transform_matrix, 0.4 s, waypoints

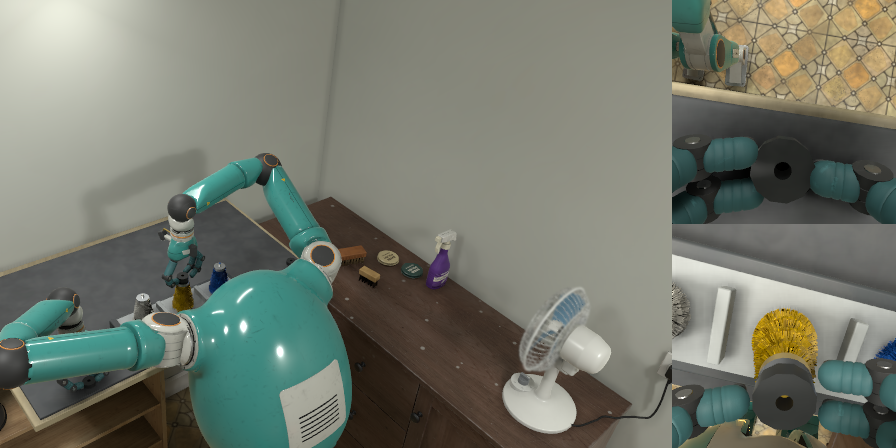R 318 33 147, 0 1 -100, 28 -96 -1, 35, tips 0 -26 129, 12 25 131, -12 25 130. L 239 350 12, -30 -4 -95, -10 100 -1, 23, tips 0 21 129, 12 -21 130, -12 -17 129. Base. Camera -915 769 1323, 57 -61 -56, -67 -73 11
right matrix: 0.959 0.282 -0.001 0.318 0.282 -0.959 0.009 0.033 0.002 -0.009 -1.000 0.147; gripper: 0.035; thumb: 0.000 -0.026 0.129; index: 0.012 0.025 0.131; middle: -0.012 0.025 0.130
left matrix: -0.948 -0.099 -0.301 0.239 -0.093 0.995 -0.035 0.350 0.303 -0.006 -0.953 0.012; gripper: 0.023; thumb: 0.000 0.021 0.129; index: 0.012 -0.021 0.130; middle: -0.012 -0.017 0.129
base: 0.000 0.000 0.000

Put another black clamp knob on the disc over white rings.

right matrix: 0.344 0.939 -0.001 0.318 0.939 -0.344 0.003 0.033 0.002 -0.002 -1.000 0.147; thumb: 0.000 -0.027 0.129; middle: -0.012 0.026 0.130
left matrix: -0.948 -0.099 -0.303 0.239 -0.093 0.995 -0.035 0.350 0.305 -0.005 -0.952 0.011; gripper: 0.008; thumb: 0.000 0.017 0.128; index: 0.012 -0.015 0.128; middle: -0.012 -0.016 0.129
